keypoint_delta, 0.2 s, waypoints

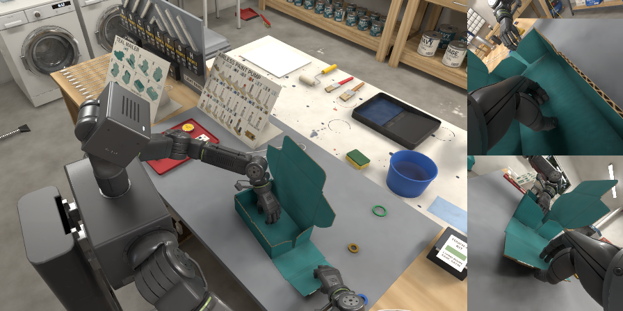R 261 1064 543, -6 93 36, -16 -37 92, 21, tips 12 21 105, 18 55 105, 3 55 105, -11 55 103, -23 57 92. L 107 1073 797, -7 99 10, -56 -12 82, 33, tips 13 -15 104, 18 -60 103, 4 -61 104, -10 -64 102, -23 -66 92. Base. Camera 1089, 0 69 72, 100 0 0

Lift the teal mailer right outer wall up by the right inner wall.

R482455543500501486496510479t501504499i500500501m500500501r500500500l500500500 L499513502493497509500501497t500501500i500491503m500495503r500501500l500501500 B500500500
